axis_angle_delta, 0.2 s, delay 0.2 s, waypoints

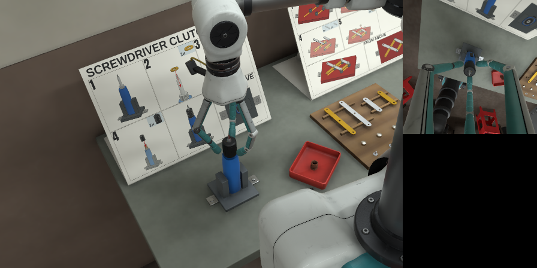R 432 10 159, 0 0 -100, -3 -100 0, 38, tips 0 -25 199, 22 12 199, -22 12 200. Camera -134 211 816, 68 -17 -71, -34 -93 -10

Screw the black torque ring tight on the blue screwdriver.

position: 0.0 0.0 0.0; rotation: 0.00 0.00 1.00 56.1; thumb: 0.0 0.1 0.0; index: 0.1 0.1 0.0; middle: 0.0 0.0 0.0
